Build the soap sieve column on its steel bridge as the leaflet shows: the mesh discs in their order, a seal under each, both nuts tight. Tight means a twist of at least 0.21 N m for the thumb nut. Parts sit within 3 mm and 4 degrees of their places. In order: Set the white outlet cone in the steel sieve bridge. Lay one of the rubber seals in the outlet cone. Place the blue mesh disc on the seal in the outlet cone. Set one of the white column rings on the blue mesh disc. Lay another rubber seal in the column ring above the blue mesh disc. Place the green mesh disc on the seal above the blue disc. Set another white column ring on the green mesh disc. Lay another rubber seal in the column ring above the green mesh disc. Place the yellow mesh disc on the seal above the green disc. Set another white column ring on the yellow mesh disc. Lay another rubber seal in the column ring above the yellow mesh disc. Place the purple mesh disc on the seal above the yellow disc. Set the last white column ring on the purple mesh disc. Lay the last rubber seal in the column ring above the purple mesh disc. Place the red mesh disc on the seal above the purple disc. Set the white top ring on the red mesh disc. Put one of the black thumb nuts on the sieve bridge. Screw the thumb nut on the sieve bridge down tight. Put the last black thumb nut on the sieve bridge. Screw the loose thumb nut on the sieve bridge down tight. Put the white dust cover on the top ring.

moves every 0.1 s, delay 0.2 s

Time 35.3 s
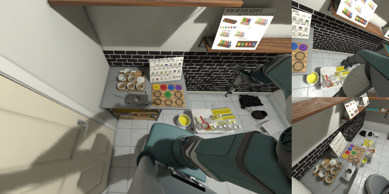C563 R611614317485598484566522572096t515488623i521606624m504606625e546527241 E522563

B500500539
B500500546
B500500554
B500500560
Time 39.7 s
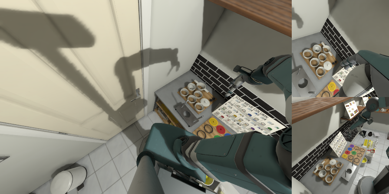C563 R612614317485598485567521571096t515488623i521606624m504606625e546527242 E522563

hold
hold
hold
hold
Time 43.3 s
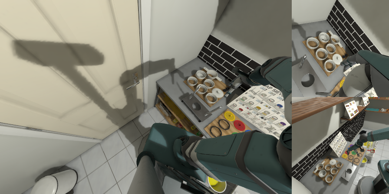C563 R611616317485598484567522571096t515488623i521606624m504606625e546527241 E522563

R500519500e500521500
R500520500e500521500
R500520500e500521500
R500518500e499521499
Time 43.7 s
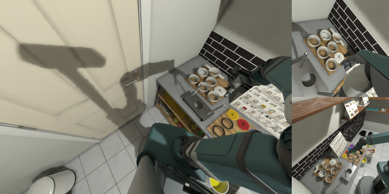C563 R611616317485598484567522571096t515488623i521606624m504606625e546527241 E522563

R500514500e498520498
R500510500e499514499
R500507500e500507500
hold
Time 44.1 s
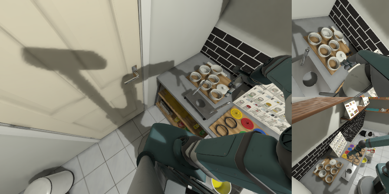C563 R611614317485598485567521571096t515488623i521606624m504606625e546527241 E522563

hold
hold
E491498
E469493
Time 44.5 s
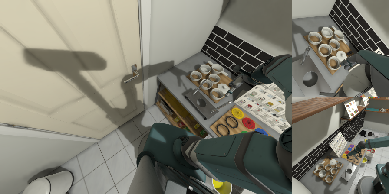C563 R612614317485598484567521571096t515488623i521606624m504606625e546527241 E522563

E437485
E403477
E377471
E361468
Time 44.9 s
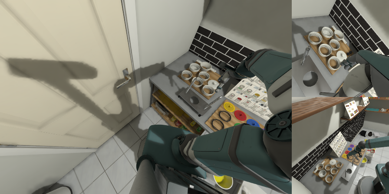C561 R596615333488598482555521581096t515488623i521606624m504606625e544528248 E512561

E359467
E370470
E394475
E428483
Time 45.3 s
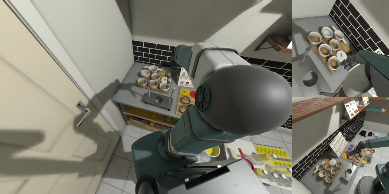C553 R523618369500598479501521598096t515488623i521606624m504606625e526531269 E479553

hold
hold
hold
hold
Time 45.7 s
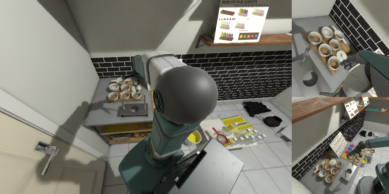C549 R478620370506598479471521593096t515488623i521606624m504606625e512532275 E461549

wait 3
Rm500499500
Ri498500500m500485500
Ri496500500m500453485
Ri495500500m501444465
Ri496500500m502456453
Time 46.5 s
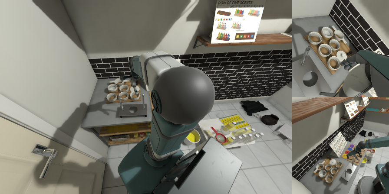C549 R477620369506598479470521593096t515488623i521606624m504603625e512533275 E461549

Rm502480462
Rm501494481
Rm501498493
hold
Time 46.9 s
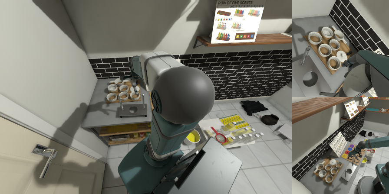C549 R477620369506598480470521593072t515488623i516605624m506545581e512533275 E461549

R498496502m500500499
R494489506500499500500
R486491514501497500500
R477502524502496501500
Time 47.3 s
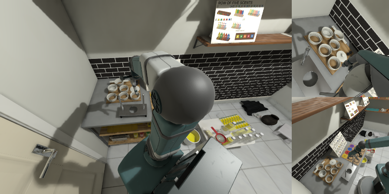C549 R477619370506598479470521593072t515488623i516605624m506543574e512533275 E461549

R470514531503496501500
R466521534503495501500
R465523533503495501500
R465524533504496502500
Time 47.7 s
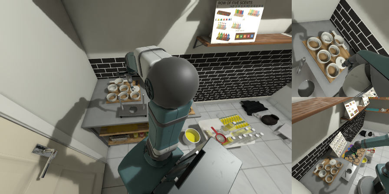C549 R468619379507598482465519592072t515488623i516605624m506543574e508533286 E461549

R465525533504496502500
R466525533503497502500
R465526534503497502500
R466526534504497502500
